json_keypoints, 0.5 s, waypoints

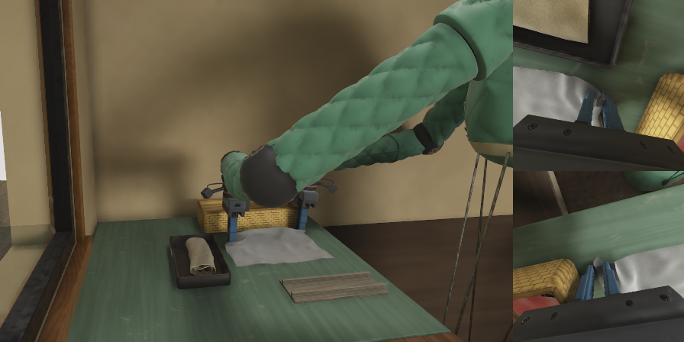R 638 -179 20, 9 8 -99, -62 78 0, 16. L 784 6 21, 4 3 -100, 62 -79 0, 17. Base. Camera 141 1219 467, 41 -89 -18, -91 -42 1
{"right": {"points": [626.5, -188.5, 139.2, 649.0, -193.3, 20.1, 626.5, -164.8, 20.2]}, "left": {"points": [778.2, 2.3, 140.7, 795.0, -8.4, 20.9, 772.0, 20.8, 20.9]}, "base": [0.0, 0.0, 0.000]}

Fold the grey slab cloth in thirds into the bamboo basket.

{"right": {"points": [626.3, -186.8, 139.8, 650.8, -195.0, 20.7, 624.6, -161.8, 20.5]}, "left": {"points": [778.6, 2.5, 140.2, 797.7, -10.8, 20.5, 770.7, 23.6, 20.3]}}
